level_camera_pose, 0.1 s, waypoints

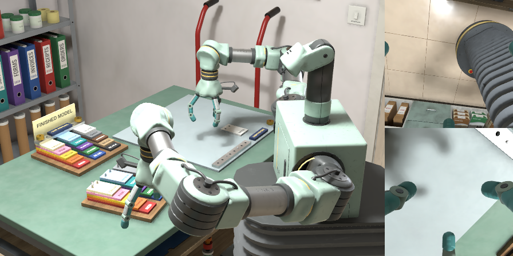R 45 883 1943, -4 100 -6, -53 -7 -84, 85, tips 0 -50 146, 44 25 147, -44 25 147. L -96 791 1201, 0 100 0, -3 0 100, 142, tips 0 82 147, 71 -41 147, -71 -41 147. Base. Camera 1840, -1 43 90, 100 1 0
R511721736496600494447493416085t500500500i500500500m500500500 L476698550500600500497500600142t500500500i500500500m500500500 B500500500

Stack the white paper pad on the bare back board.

R529721756497600495444494417087t500501500i500501500m499501500 B500501500
